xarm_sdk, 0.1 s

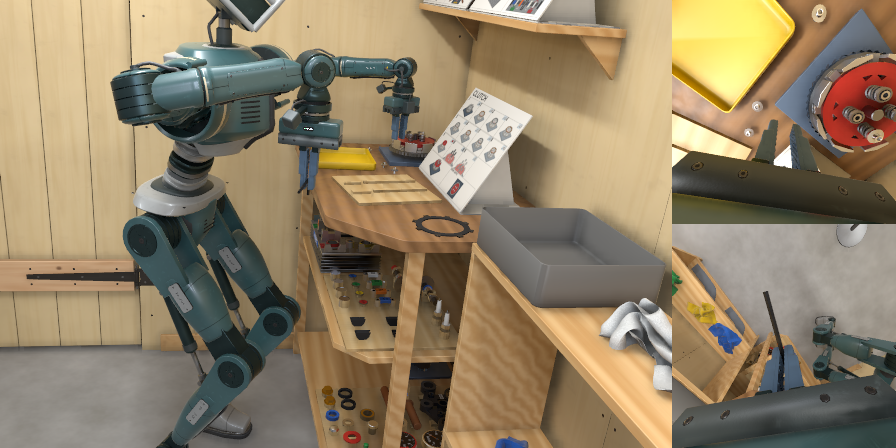R 382 -356 1027, 0 0 -100, -99 -13 0, 4. L 372 535 940, 0 0 -100, 61 79 0, 19. Base. Camera 758 -1472 1388, -25 90 -35, 95 30 7
right.set_servo_cartesian([381.7, -356.0, 1026.7, 179.9, -0.2, -82.4])
right.set_gripper_position(31)
left.set_servo_cartesian([372.4, 535.1, 939.8, 180.0, 0.1, 142.4])
left.set_gripper_position(143)
base.move(0.0, 0.0, 0.0)

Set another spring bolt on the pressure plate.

right.set_servo_cartesian([381.6, -356.1, 1026.8, 179.9, -0.2, -82.5])
right.set_gripper_position(4)
left.set_servo_cartesian([359.2, 512.7, 931.9, 180.1, 0.0, 166.5])
base.move(-0.1, 0.0, 0.0)
